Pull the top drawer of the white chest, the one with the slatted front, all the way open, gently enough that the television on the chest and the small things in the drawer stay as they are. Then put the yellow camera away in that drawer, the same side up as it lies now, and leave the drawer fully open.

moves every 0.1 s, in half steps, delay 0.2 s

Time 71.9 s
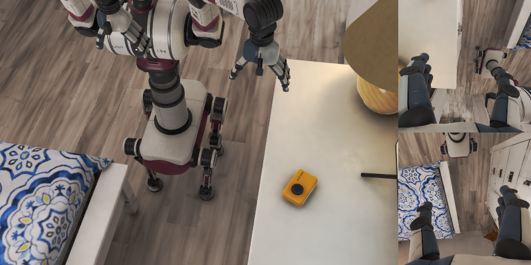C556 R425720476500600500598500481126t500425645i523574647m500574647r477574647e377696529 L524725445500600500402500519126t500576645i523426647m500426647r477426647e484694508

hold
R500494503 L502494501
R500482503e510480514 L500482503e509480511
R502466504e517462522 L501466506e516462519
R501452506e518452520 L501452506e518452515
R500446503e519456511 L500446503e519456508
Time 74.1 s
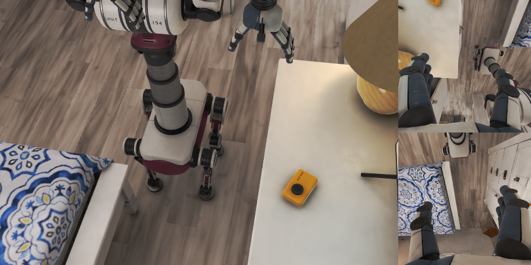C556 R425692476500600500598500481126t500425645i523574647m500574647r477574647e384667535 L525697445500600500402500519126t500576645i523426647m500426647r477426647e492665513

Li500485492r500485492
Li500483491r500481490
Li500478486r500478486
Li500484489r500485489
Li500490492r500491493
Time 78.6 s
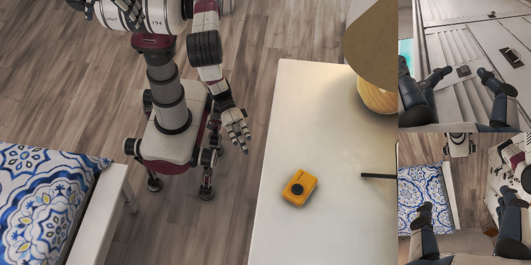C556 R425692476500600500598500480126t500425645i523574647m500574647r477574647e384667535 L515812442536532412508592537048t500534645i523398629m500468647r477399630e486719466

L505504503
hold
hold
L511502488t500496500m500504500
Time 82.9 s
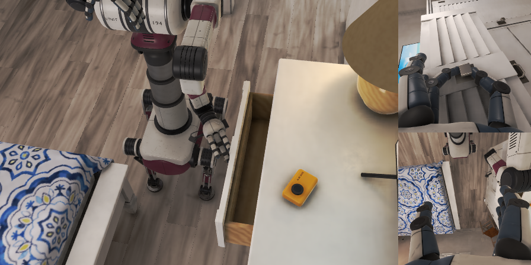C556 R425692476500600500598500480126t500425645i523574647m500574647r477574647e384667535 L497816436539519410515595527016t500519644i523422645m500485645r477418643e473729465

L411500518
L411500518
L411500518
L415500516
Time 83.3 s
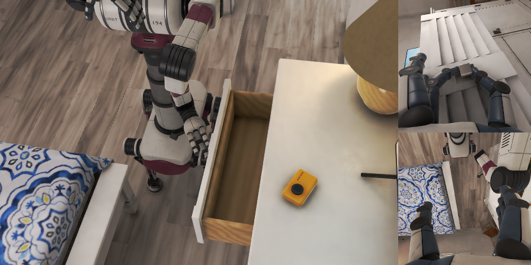C556 R425692476500600500598500480126t500425645i523574647m500574647r477574647e384667535 L482816439539519410515595527016t500519644i523422645m500485645r477418643e464730467

L424500515
L435500513
L446500511
L457500509
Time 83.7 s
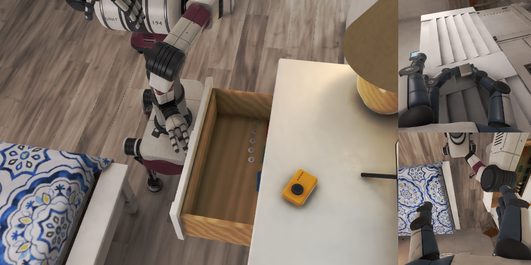C556 R425692476500600500598500480126t500425645i523574647m500574647r477574647e384667535 L463816443539519410515595527016t500519644i523422645m500485645r477418643e455731470

L467500506
L478500504
hold
hold
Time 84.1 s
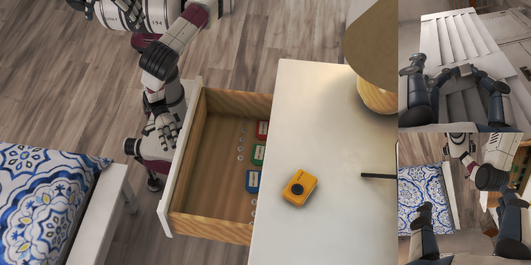C556 R425692476500600500598500480126t500425645i523574647m500574647r477574647e384667535 L455816444539520410515595527016t500519644i523422645m500485645r477418643e450732472

hold
L494500501
L489500502
L485500504
L483500503
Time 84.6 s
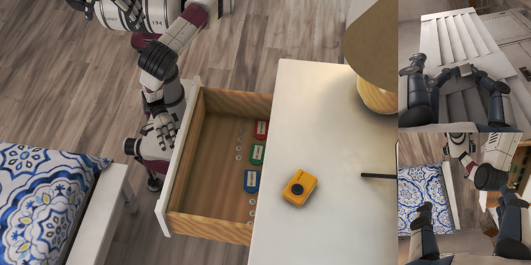C556 R425692476500600500598500480126t500425645i523574647m500574647r477574647e384667535 L453816445539520410515595527016t500519644i523422645m500485645r477418643e450732472

L483500503
L485500504
L486500502
L485500504
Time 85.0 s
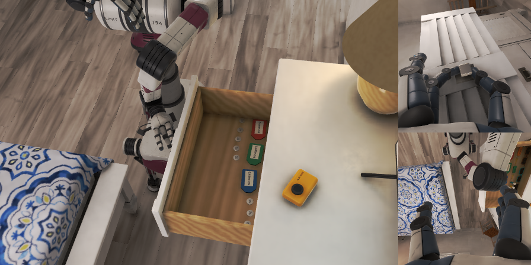C556 R425692476500600500598500480126t500425645i523574647m500574647r477574647e384667535 L451816445539520410515595527016t500519644i523422645m500485645r477418643e448732473

L500500500500500500500r500503501
L500500500
hold
Lr500503501
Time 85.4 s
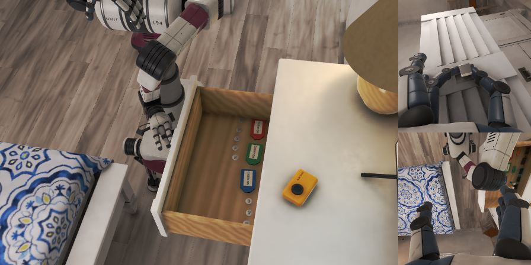C556 R426692476500600500598500481126t500425645i523574647m500574647r477574647e384667535 L450816445539519410515595527016t500519644i523422645m500485645r477419644e448732473

hold
hold
L497500500503500500500t500482493m500527487r500502501
L494500501t500495498m500508497r500500501
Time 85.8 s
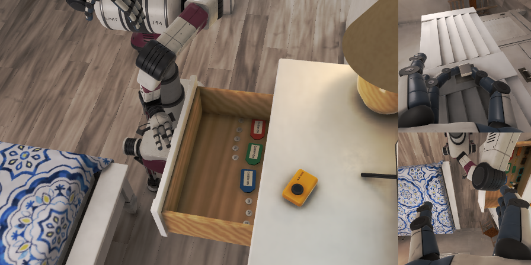C556 R425692476500600500598500480126t500425645i523574647m500574647r477574647e384667535 L450816445539519410515595527016t500519644i523422645m500485645r477420644e448732473

L490500503t500501500m500499500r500499500
L486500502t500502500m500498500
L478500504t500503500m500498500
L475498504502500501500t500504500i500498499m500496500r500499499
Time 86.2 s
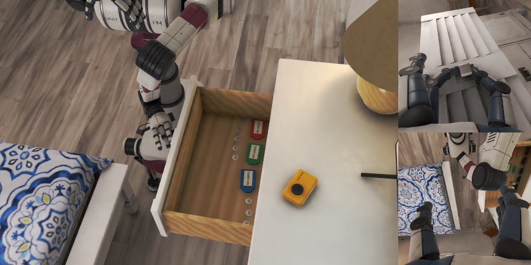C556 R425692476500600500598500480126t500425645i523574647m500574647r477574647e384667535 L450816445539520410516595527020t500521645i523422645m500483646r477420644e448732473

L480490503504496505500t500514500i500487493m500485500r500489493
L486478500506492512500t500521500i500482489m500478500r500486492
L488462496512488521500t500526500i500482488m500474500r500484490
L490448493516486526500t500527500i500488491m500474500r500488491
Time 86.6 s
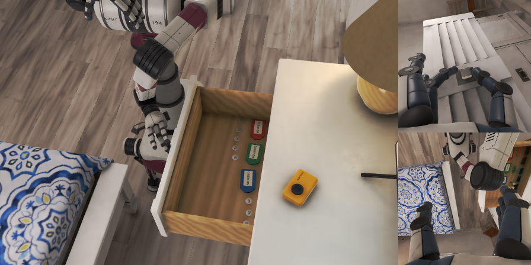C556 R425692476500600500598500480126t500425645i523574647m500574647r477574647e384667535 L445816446540521411514595529031t500526645i523418644m500477646r477417643e446731474

L495440489518484527500t500518500i500492494r500492494
L502438487518484527500r500495496
L511434481516484529500i500498498
L518434478518484530500r500499499
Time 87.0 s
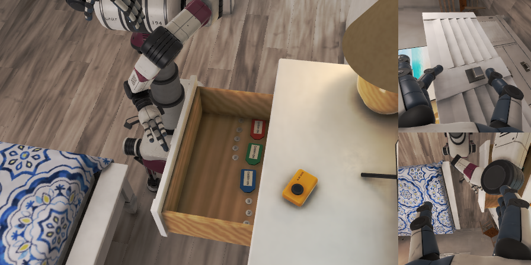C556 R425692476500600500598500480126t500425645i523574647m500574647r477574647e384667535 L444808445543535417497593538084t500552645i523401632m500449647r477402633e456717473

L523432475518484530500i500499499m500499500
L527430472516484529500i500496496e614450515
L534430470516484529500i500496496r500498498
L543428467518484527500
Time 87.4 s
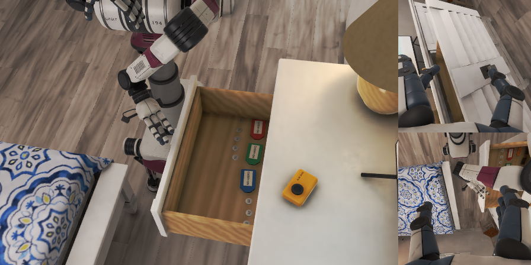C556 R425692476500600500598500480126t500425645i523574647m500574647r477574647e384667535 L447793441542557429471582549096t500557645i523401632m500444647r477399630e477702474

L550426464518486527500i500498498
L555426460518486530500
L563428459516486529500
L570430456516486529500
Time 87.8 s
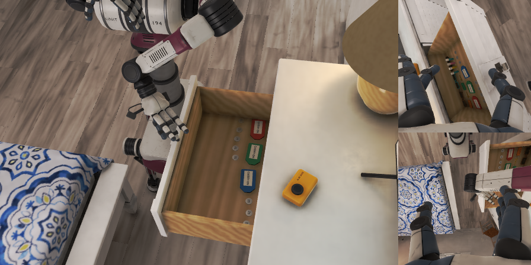C556 R425692476500600500598500481126t500425645i523574647m500574647r477574647e384667535 L455778434536573442449567554097t500558645i523400632m500443647r477399631e502695479

L574434454515488528500
L577438454513490524500
L581442454512492521500
L586448455511492520500
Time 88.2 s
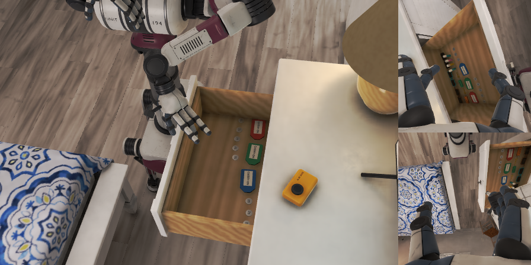C556 R425692476500600500598500480126t500425645i523574647m500574647r477574647e384667535 L469763426523586455432547555097t500558645i523401632m500443647r477399631e524696488

L588454455508494520500
L591460454507496517500
L593466455506496516500
L594472456504498515500
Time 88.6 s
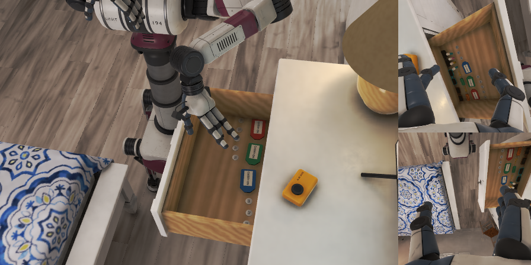C556 R425692476500600500598500480126t500425645i523574647m500574647r477574647e384667535 L486752416511592463422531555097t500558645i523401632m500443647r477399631e536700493

L598480459502498511500
L599486460500500510500
L599492460499500512500
L601498461497502510500
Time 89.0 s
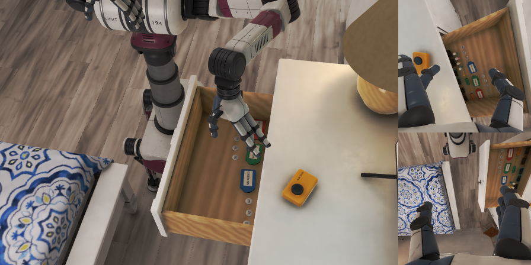C556 R425692476500600500598500480126t500425645i523574647m500574647r477574647e384667535 L506746407501594467419520555097t500558645i523401632m500443647r477399631e542705495

L600506463496502509500
L600510466493502510500
L601518468493504510500
L600524470490504510500
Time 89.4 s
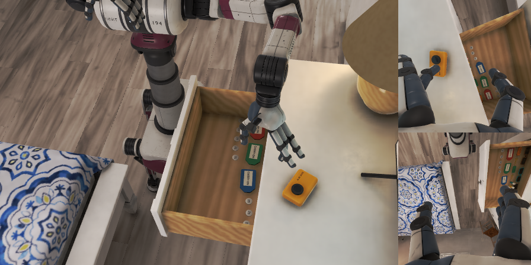C556 R425692476500600500598500480126t500425645i523574647m500574647r477574647e384667535 L527745399492594467418513556097t500558645i523401632m500443647r477399631e544710494

L586526475490502510500
L570526481491502509500
L552522485495502507500
L537516489497500505500
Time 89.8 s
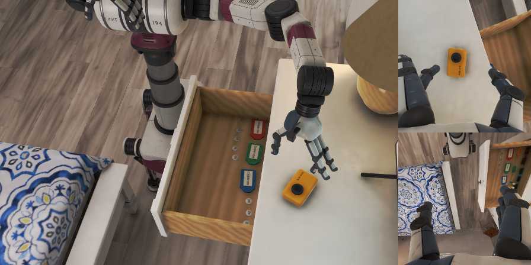C556 R425692476500600500598500480126t500425645i523574647m500574647r477574647e384667535 L547750392483591462419509557097t500558645i523401632m500443647r477399631e544716491

L519508494
hold
L500500500
hold
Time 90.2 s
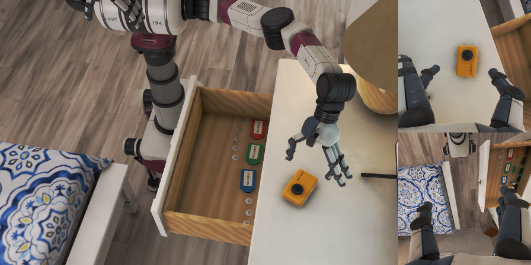C556 R425692476500600500598500481126t500425645i523574647m500574647r477574647e384667535 L555753390479589460419507558097t500558645i523401632m500443647r477399631e541719487

L500500500
Lt500502500i500499499m500499500r500499499
L500500500499500502500t500506501i500504503m500495501r500505504
Lt500511501i500514509m500491501r500514510
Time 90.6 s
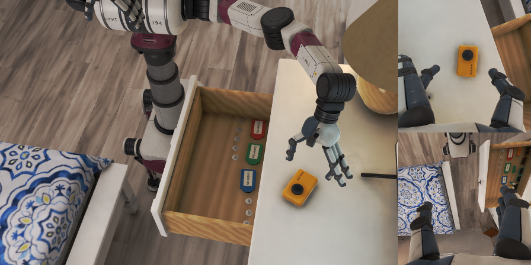C556 R425692476500600500598500480126t500425645i523574647m500574647r477574647e384667535 L555753390480589459419508558097t500558645i523401632m500443647r477399631e541719487

Lt500513500i500520511m500491501r500521512
L500500500t500512499i500516508m500489499r500515508
Lm500492499
Li500504501r500506502
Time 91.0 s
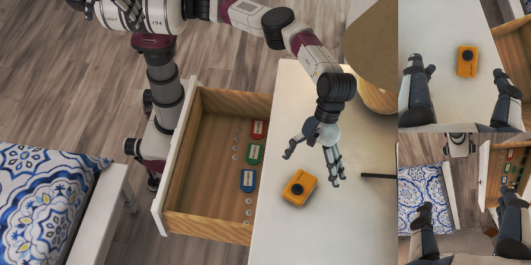C556 R425692476500600500598500480126t500425645i523574647m500574647r477574647e384667535 L555753390479589459419507558119t500570646i523419645m500433648r477418644e542719487

hold
Lm500499500r500503501
L497508498502500497500t500491500i500509500m500509500r500510500
L490522493508500496500t500488500i500512500m500512500r500512500
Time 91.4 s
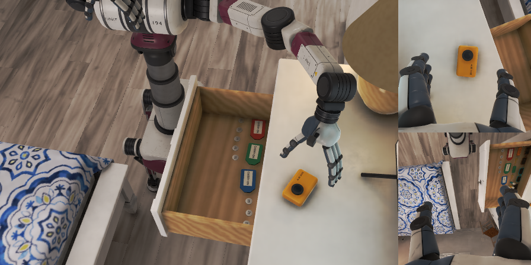C556 R425692476500600500598500480126t500425645i523574647m500574647r477574647e384667535 L555753390479589459419507558126t500576645i523426647m500426646r477425646e542719487

L484544488511500495500t500489500i500511500m500511500r500511500
L482564485508502496500t500491500i500511500m500511500r500511500
L486572485505502496500t500493500i500511500m500511500r500512500
L491566489504500498500t500494500i500511500m500511500r500511500
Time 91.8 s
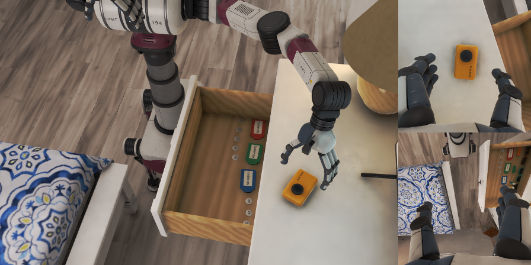C556 R425692476500600500598500481126t500425645i523574647m500574647r477574647e384667535 L553760389481591464419507558107t500564646i523439647m500439647r477438647e539721484

L494550491t500494499i500504500m500504500r500504500
L496536492t500493499i500504500m500504500r500504500
L498524496t500492499i500503500
Lt500497501i500504500m500504500r500504500
